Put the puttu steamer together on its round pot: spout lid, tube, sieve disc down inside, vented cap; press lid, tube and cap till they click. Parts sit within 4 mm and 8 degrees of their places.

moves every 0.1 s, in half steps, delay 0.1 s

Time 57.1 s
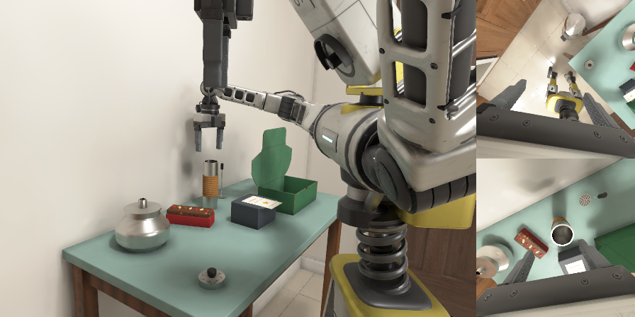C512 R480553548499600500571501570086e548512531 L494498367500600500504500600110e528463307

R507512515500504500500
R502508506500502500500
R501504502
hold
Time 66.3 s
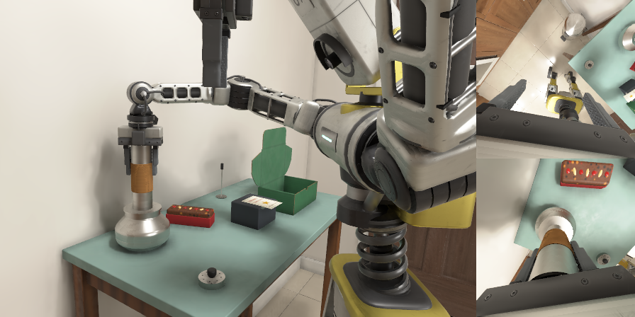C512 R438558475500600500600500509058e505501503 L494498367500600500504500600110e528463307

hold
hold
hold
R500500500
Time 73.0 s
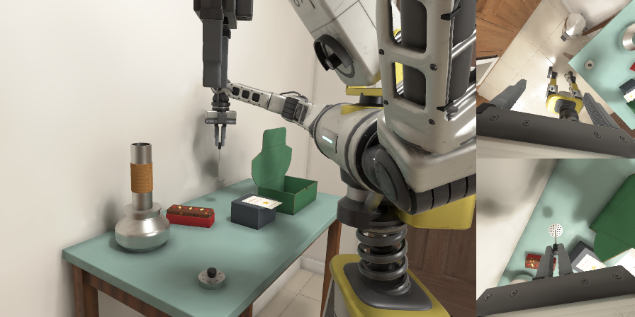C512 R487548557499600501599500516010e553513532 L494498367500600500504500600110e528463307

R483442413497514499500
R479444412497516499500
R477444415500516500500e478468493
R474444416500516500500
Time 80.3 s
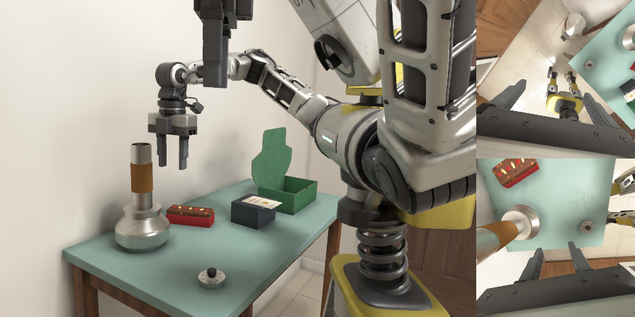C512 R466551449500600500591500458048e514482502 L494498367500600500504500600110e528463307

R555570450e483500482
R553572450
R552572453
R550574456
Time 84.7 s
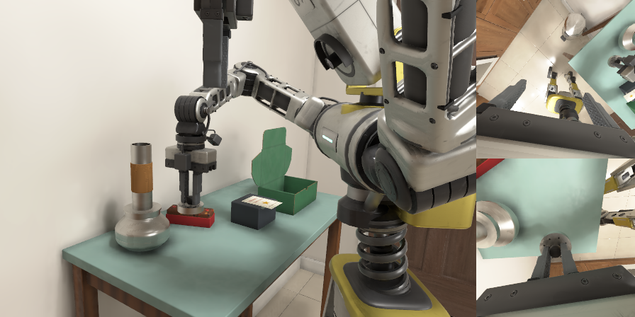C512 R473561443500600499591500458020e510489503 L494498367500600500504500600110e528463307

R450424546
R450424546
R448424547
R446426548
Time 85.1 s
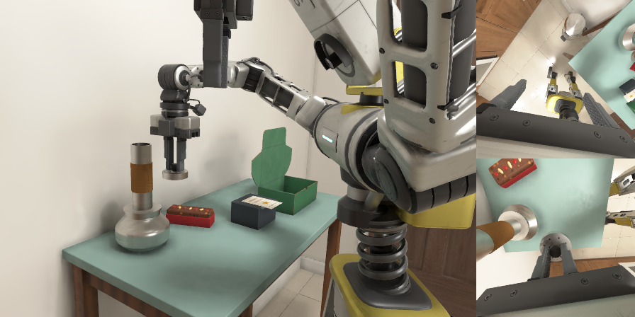C512 R462543453500600500591500458020e513486504 L494498367500600500504500600110e528463307

R446428548e499480484
R446428548
R447430550
R445436550
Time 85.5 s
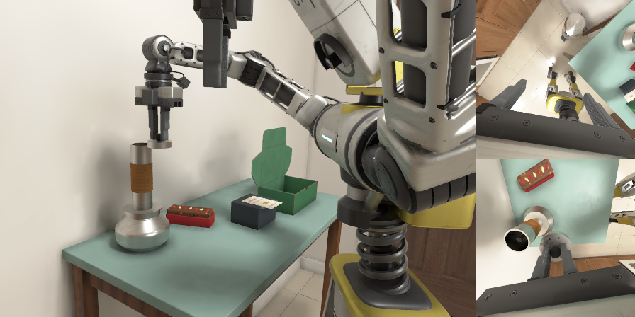C512 R450527464500600500591500458020e511483500 L494498367500600500504500600110e528463307

R446450548
R455468541
R470490529
R481508519
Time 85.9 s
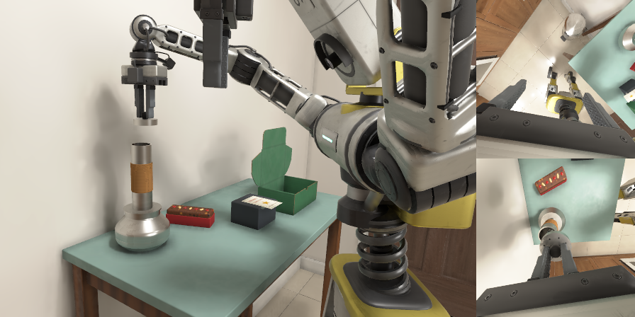C512 R440518474500600500591500458020e507482493 L494498367500600500504500600110e528463307

R491514510
R497510503
R498504501
R500502500
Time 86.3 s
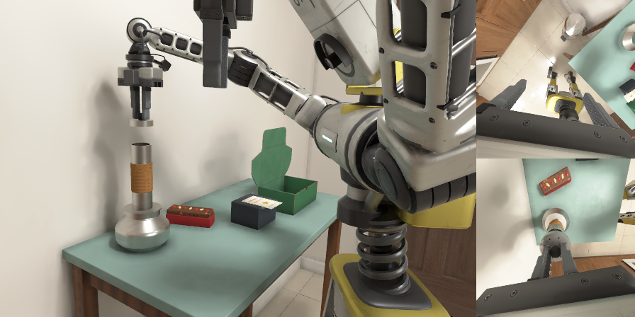C512 R438520476500600500591500458020e506484493 L494498367500600500504500600110e528463307

hold
hold
hold
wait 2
R499526498
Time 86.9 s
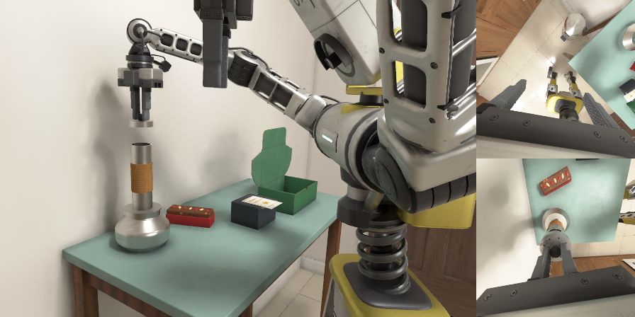C512 R438520475500600500591500458020e506484493 L494498367500600500504500600110e528463307

R497550497
R497552499
R500540500
R500528500
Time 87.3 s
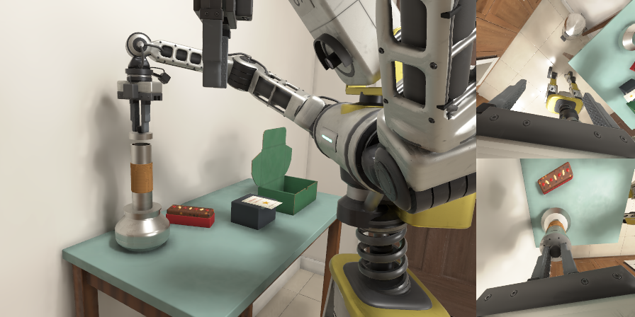C512 R438529475500600500591500458020e506487496 L494498367500600500504500600110e528463307

R500520500
R500516500
R500512500
R500506500
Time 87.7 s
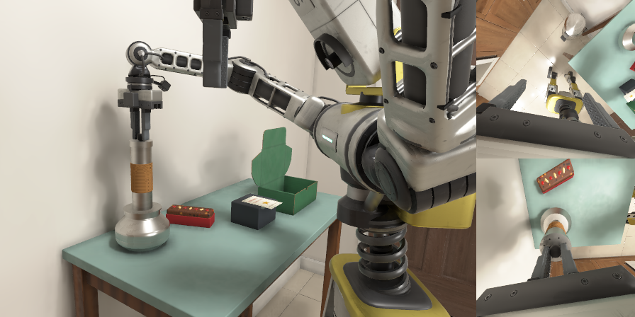C512 R438534475500600500591500458020e506489498 L494498367500600500504500600110e528463307

hold
hold
R499508498
R499518498
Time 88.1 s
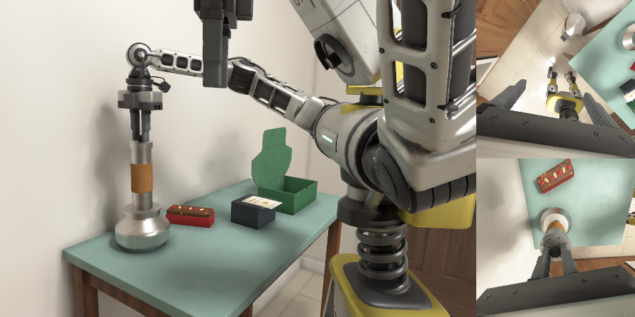C512 R438535475500600500591501458020e506489498 L494498367500600500504500600110e528463307

R500522500
R500528500e501504504
R500534500
R500536500499500496500
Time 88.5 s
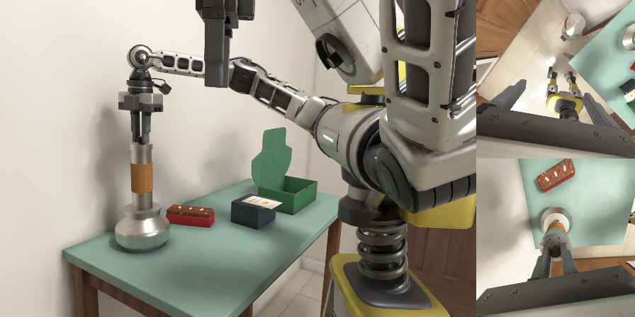C512 R438536475498600501591502458020e506489498 L494498367500600500504500600110e528463307

R500538500
R500536500
R500526500
R500516500
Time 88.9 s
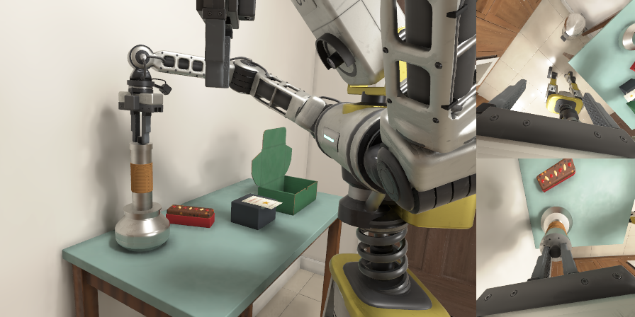C512 R438536475498600500591502458020e506489498 L494498367500600500504500600110e528463307

R502506499
R502498499
R501494497
R501492497
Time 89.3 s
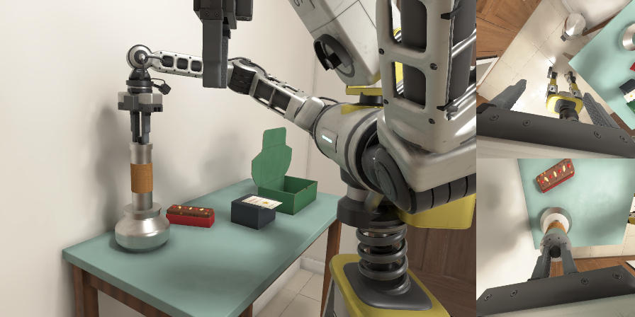C512 R438536475500600500591500458020e506489498 L494498367500600500504500600110e528463307

R502490499
hold
hold
R499492498
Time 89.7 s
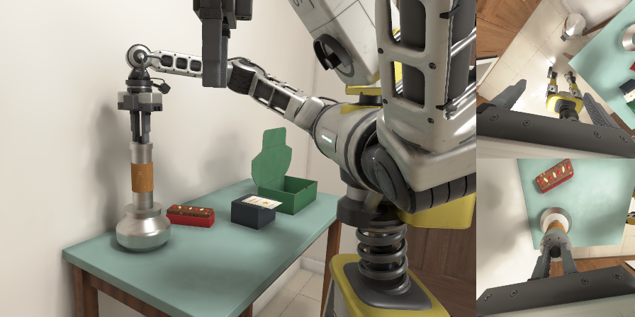C512 R438535475500600500591500458020e506489498 L493498367500600500504500600110e528463307

R499494498
R500500500
R502504499
R502504499
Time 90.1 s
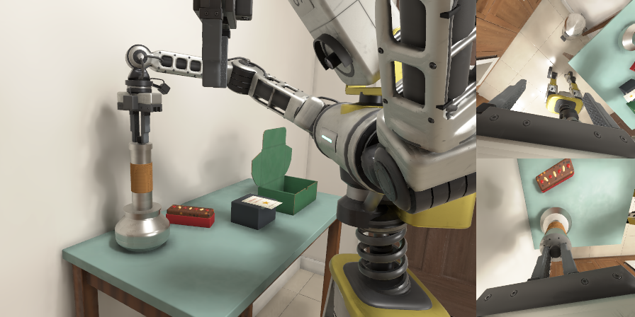C512 R438536475500600500591500458020e506489498 L494498367500600500504500600110e528463307

R500504500500500500528
hold
hold
hold
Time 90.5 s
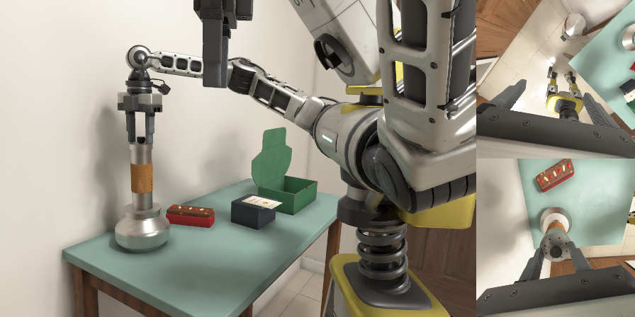C512 R438536475500600500591500458048e506489498 L494498367500600500504500600110e528463307

R503498501
R503482501
R504464505
R520462523
R539472542
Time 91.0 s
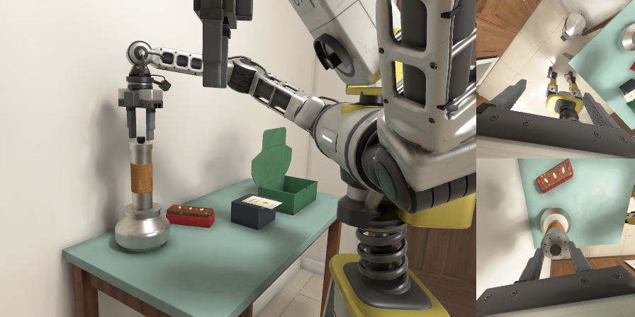C512 R439531476500600500591500458048e508487499 L494498367500600500504500600110e528463307

R551488559
R558500567500500500540
R561506568500500500540e562508559
R561510568502500499540
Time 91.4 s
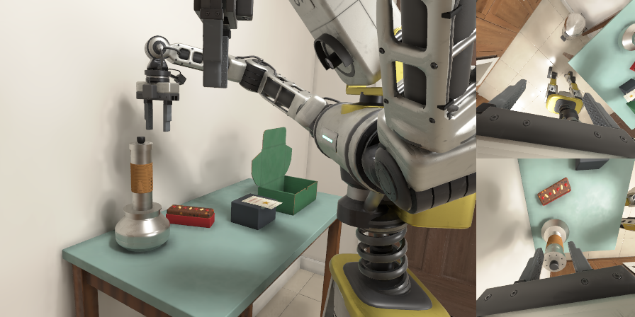C512 R451529489499600500591501458069e520488512 L494498367500600500504500600110e528463307

R560510566502500499526
R558512565
R552512560
R544510550
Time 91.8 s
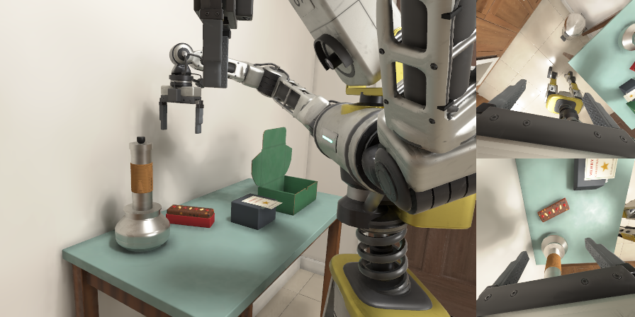C512 R464531504499600500591501458110e533494522 L494498367500600500504500600110e528463307

R533506535
R523504524
R511502513
R503500503
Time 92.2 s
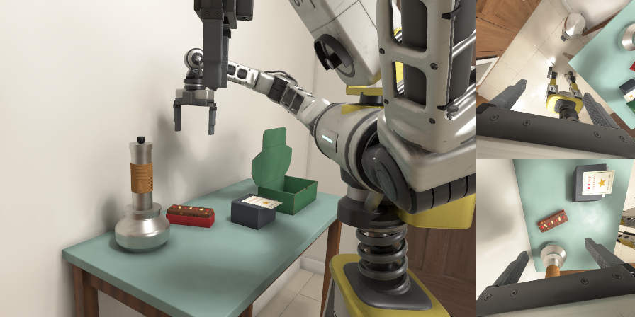C512 R470533510499600500591501458110e538497525 L494498367500600500504500600110e528463307

hold
hold
hold
hold
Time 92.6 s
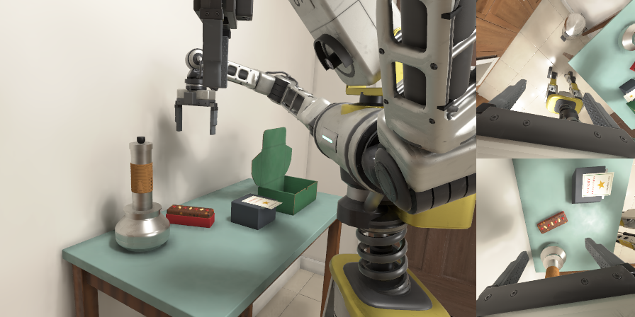C512 R471532511499600501591501458110e539497526 L494498367500600500504500600110e528463307

hold
hold
hold
hold
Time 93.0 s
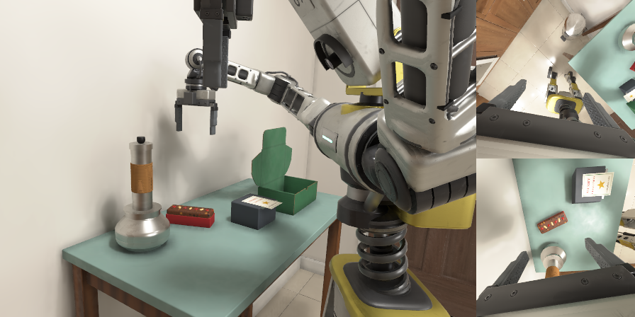C512 R471532511499600501591501458110e539497525 L494498367500600500504500600110e528463307

hold
hold
hold
hold
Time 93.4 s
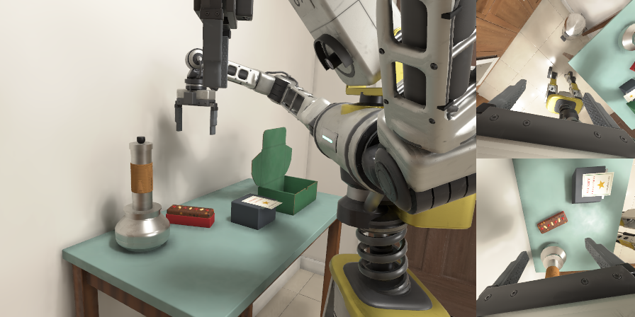C512 R471532511499600501591501458110e539497525 L494498367500600500504500600110e528463307

done
